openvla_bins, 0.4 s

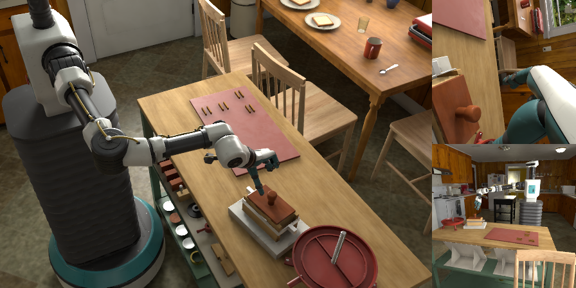R 159 105 1361, 46 76 47, 40 -65 65, 96, tips 15 -12 123, 23 104 125, 6 106 125, -10 40 66, -22 39 60. Base. Camera 1244, 1 -72 -69

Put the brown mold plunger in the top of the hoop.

127 128 128 128 128 128 255 128 128 128 128 128 128 128 128 128 128 128 128 128 128 128 128 128 128
